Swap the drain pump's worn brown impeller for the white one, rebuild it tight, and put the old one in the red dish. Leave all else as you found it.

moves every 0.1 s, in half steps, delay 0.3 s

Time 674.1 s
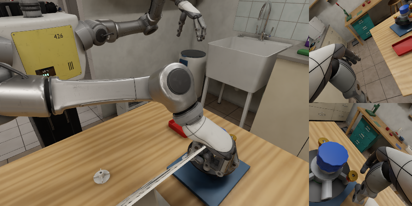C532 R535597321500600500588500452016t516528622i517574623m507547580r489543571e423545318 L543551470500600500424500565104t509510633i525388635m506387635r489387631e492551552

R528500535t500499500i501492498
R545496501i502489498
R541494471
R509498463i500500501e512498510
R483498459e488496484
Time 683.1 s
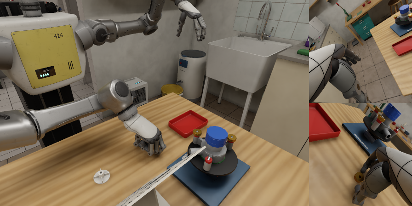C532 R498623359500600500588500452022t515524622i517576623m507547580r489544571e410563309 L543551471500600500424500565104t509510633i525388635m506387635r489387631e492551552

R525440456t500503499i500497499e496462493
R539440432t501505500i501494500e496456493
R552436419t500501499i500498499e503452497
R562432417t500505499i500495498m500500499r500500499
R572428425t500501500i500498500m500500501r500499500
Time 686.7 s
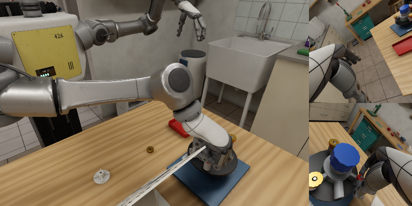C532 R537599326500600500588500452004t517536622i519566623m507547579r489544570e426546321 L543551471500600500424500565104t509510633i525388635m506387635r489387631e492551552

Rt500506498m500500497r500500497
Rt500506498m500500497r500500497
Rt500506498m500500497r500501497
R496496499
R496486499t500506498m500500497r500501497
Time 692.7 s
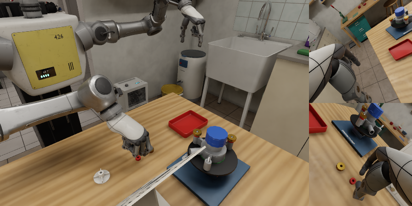C532 R488614348500600500589500454009t517533622i518568623m507547572r489544564e398556301 L545556456499600501428498569053t511498634i516404636m506453580r489457572e498550546

R428444411500484500500m500500503r500500502 L510534377495514497500t502490491i500509494
R425446410500484502500 L510536377495514497500t502490494i501510497
R428446413500484502500 L511534377498514498500t502491497i501503499
R440454429502486500500 L511536379498514498500i500503500
R456466448502490500500e435464504 L511536377498514498500t501496500i500502500
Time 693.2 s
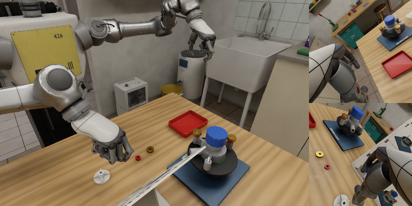C532 R473599329501600499594499465022t515524622i517577623m507547580r489544571e375543292 L549565425499600501437499577030t514482624i516419624m506453580r489457572e514549526

R476482472e470474504 L511536377498514498500t499498502i502511497m500500498r500500498
Re494492501 L511536379498514498500t499506500i500502500m500499500r500500499
L513536381497512497500t500503499m500500501
L513536381497512497500t500499498m500500501r500500501
L511536379498514498500t501495499
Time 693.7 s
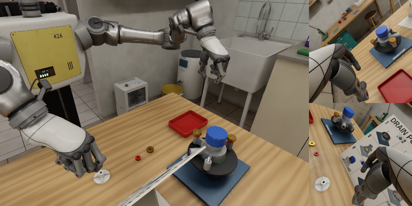C532 R462591315500600500596500474022t515524622i517577623m507547580r489544571e353532292 L552575393499600501447498585017t515474624i518429622m506453579r489457571e525560496

L511536379498514498500
L511536381497514497500
L511536389497512497500
L506536415497510497500
L503532446498506498500
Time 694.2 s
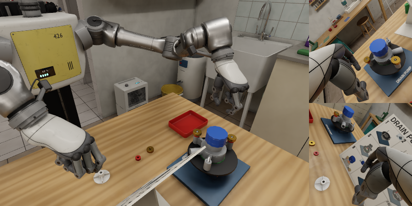C532 R462591315500600500596500473022t515524622i517577623m507547580r489544571e352532291 L556584361499600501458498591018t516473622i517426624m507453580r489457571e525565467

L501520477
L501506494
hold
hold
hold
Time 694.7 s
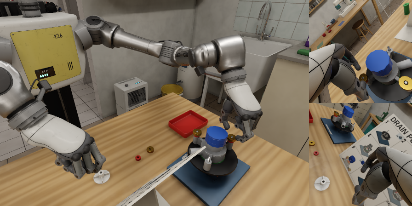C532 R461591315500600500596500473022t515524622i517577623m507547580r489544571e352532291 L558592345499600501464499593018t516473622i517426624m507453580r489457571e521565448

hold
hold
R501498504 L499496504
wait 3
L503506503500508498500
L505512505500518498500
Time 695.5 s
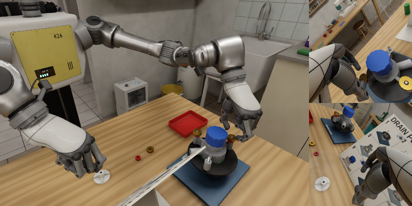C532 R462591315500600500596500473022t515524622i517577623m507547580r489544571e353532291 L558592345500600500464500593018t516473622i517426624m507453580r489457571e521566448

L505512505500534500500
L501510504500548502500
L498506502500554500500
L498506500498552500500
L498508500498538500500
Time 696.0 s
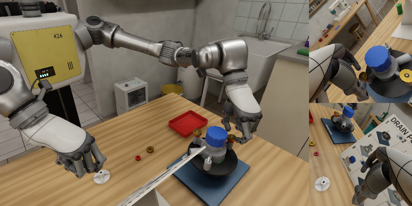C532 R462591315500600500596500473022t515524622i517577623m507547580r489544571e353532291 L559594345500600500476500597018t516473622i517426624m507453580r489457571e521566448

L498510502500522500500t500499501i500502500
Lt501496501i501505500
L497500503500502500500i501505500
Lt501495500i501505500
Lt501494500i500501500
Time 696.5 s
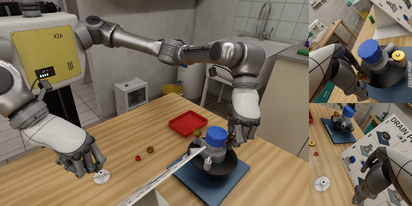C532 R462591315500600500596500473022t515524622i517577623m507547580r489544571e353532291 L559597345500600500514500599017t516473622i517426624m507453580r489457571e520562443

Lt501494500
Lt501493498i501508497m500500499r500500499
Lt501487495i503516493m500500497r500500497
L498500502500494500500t502482492i504522489m500500496
L498498502500462500500t501482493i503520490r500500497
L499498504500426500500t502481493i503520491m500500497r500500497
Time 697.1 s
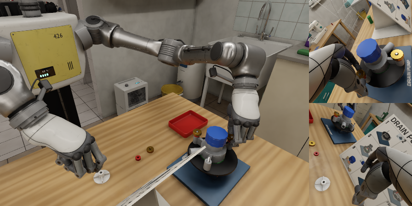C532 R462591315500600500596500473022t515524622i517577623m507547580r489544571e353532291 L559597345500600500515500599010t517467623i518429624m507453580r489457571e520562443

L499496504500408500500t502481493m500500497r500500497
L499498504500404498500t502481493m500500497r500500497
L498498502500404498500t502481493m500500497r500499497
L498498502500416498500t501485495i502515494r500500498
L498498502500482498500t500495499i500505499m500500501r500500501
